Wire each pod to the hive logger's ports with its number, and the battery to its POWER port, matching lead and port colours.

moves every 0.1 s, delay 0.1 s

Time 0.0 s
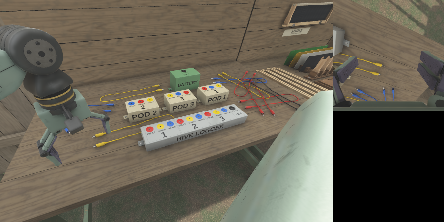C540 R445579315500600500427500432120e408540236 E457540

hold
R500497500
R500490500e500491500
R500483500e500482500
R500479500e500478500
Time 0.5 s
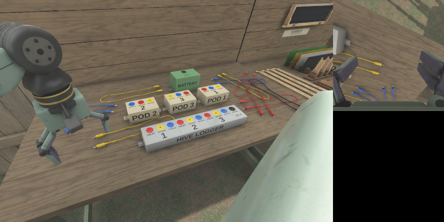C540 R445578315500600500427500432120e408541236 E457540

R500482500e500480500
R500488500e500486500
R500495500
hold
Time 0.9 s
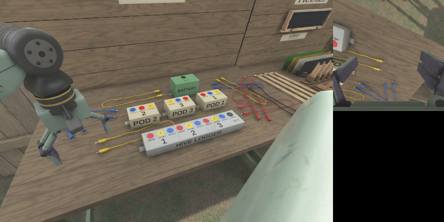C540 R445579315500600500427500432120e408540236 E457540

hold
hold
hold
E514500
E541500
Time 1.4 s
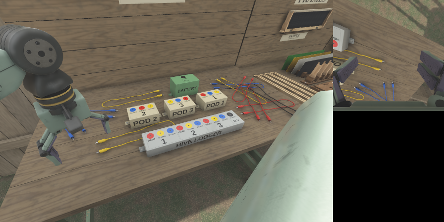C540 R445579315500600500426500432120e408539236 E458540

E575500
E604500
E620500
E617500
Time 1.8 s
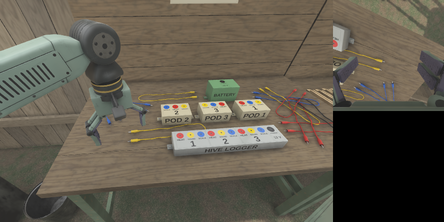C540 R474579329500600500409500459120e413539265 E476540

E598500
E565500
hold
hold
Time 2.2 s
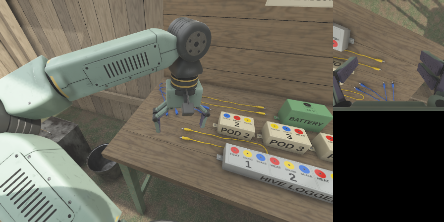C540 R512579331500600500400500497120e432539296 E498540

hold
hold
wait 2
R501499501501494501460
R502499503502487501460
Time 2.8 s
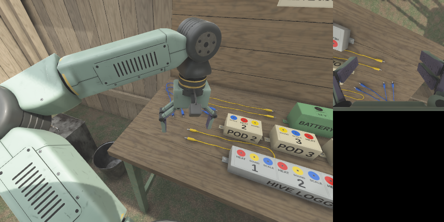C540 R515579331500600500400500500120e434540298 E500540

R505501509502481501460e506497506
R508504515503477502460e510498513
R511509521503475502460e515496516
R514512524503474502460e518500520
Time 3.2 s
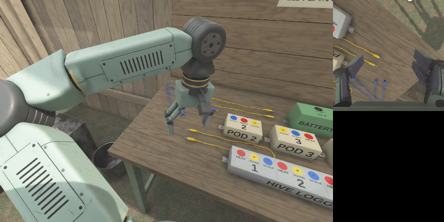C540 R517580335498600503403498474097e437537300 E500540

R516516527503475502460e520505525
R517518530503476502460e522509528
R518520532504475502460e524507527
R518521531504475502465e525509526
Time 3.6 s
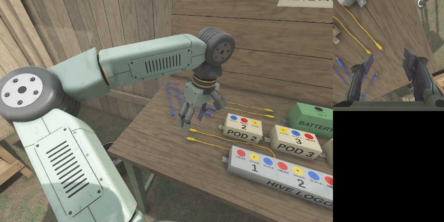C540 R524586346492600505420497440061e445538310 E500540

R518521530504475502500e525512526
R516520527504476502500e524509521
R512517522504478502500
R510514517503480502500
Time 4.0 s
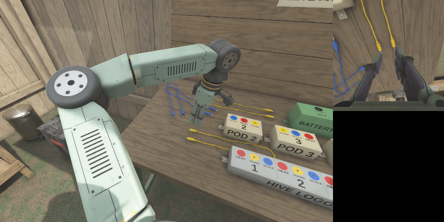C540 R531595359487599505447498415026e456542321 E500540

R507512512502486501500
R505511509502491500500
R503507505
R501502502
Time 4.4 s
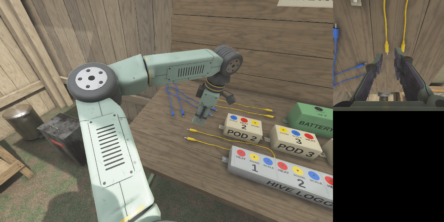C540 R534600365484599505468499405026e462543324 E500540

R500500500500500500500
hold
R500503500
R500517500
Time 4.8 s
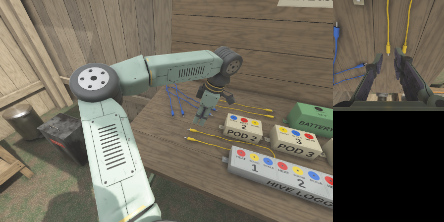C540 R534601365484599505469500405026e462543325 E500540

R501532500
R501535500
R500529500
R500520500
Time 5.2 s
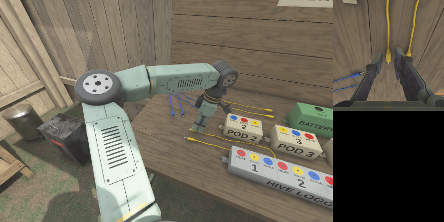C540 R535613365483598505469500405026e462548326 E500540

R500514500
R500507500
hold
hold
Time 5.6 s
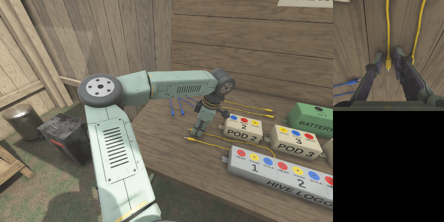C540 R535618365484598505469500405026e462551327 E500540

R500502500
R500503500
hold
hold
R500502500
R500501500
hold
hold
R500501500500500500474
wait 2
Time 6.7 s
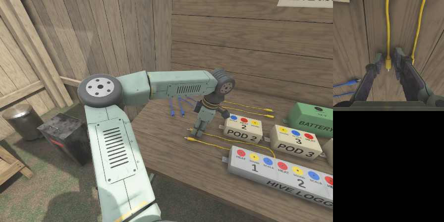C540 R535618365484599505469500405025e462551328 E500540

hold
hold
hold
hold
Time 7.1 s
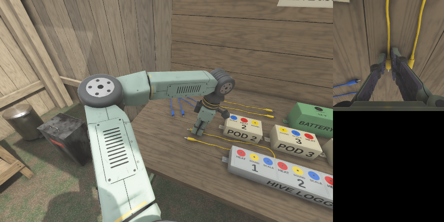C540 R535618365484599505469500405011e461551328 E500540

hold
hold
hold
R500488500
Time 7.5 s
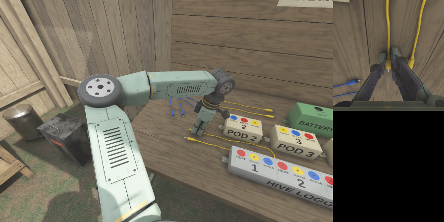C540 R535618365484599505469500405011e461551328 E500540

R500473501
R500456503
R500445505501499500500
R500442507503497499500
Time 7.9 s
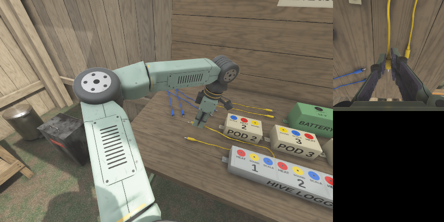C540 R535604366484599505469500405011e462546326 E500540

R500442510506494498500e504478491
R501441515510491496500e502488495
R501444520513488494500e501489494
R500447526515486492500e501486492
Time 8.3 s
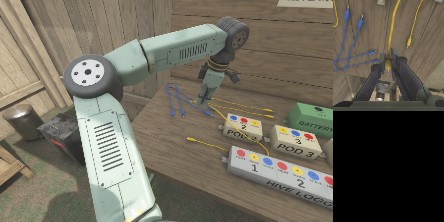C540 R535579371488598515479512403011e463538322 E500540

R500450531516485491500e502494497
R500454539517483488500e503499501
R501461544517483486500e503505505
R501468548518483485500e503510508
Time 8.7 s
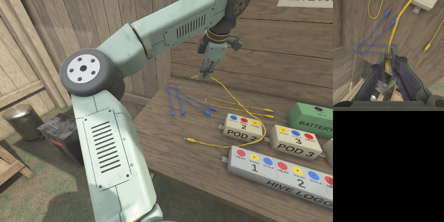C540 R535558386497594535506535407011e464535321 E500540

R501477549517484485500e502510507
R501484552516485483500e501517509
R501489552516486482500e501524513
R501496549515487482500e499525512
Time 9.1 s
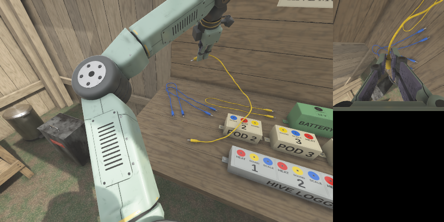C540 R535549407507583556536550421011e466539325 E500540

R502500544513489483500
R502503538511491485500
R501505531509492487500
R501505519506496492500
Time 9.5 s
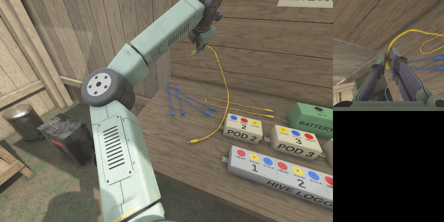C540 R536548424515570570559551437011e466548329 E500540

hold
hold
hold
hold
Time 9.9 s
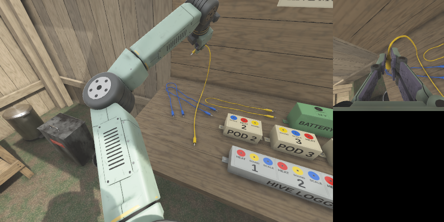C540 R536549427517566573563550440011e466550329 E500540

hold
R500501500
R501501500
hold
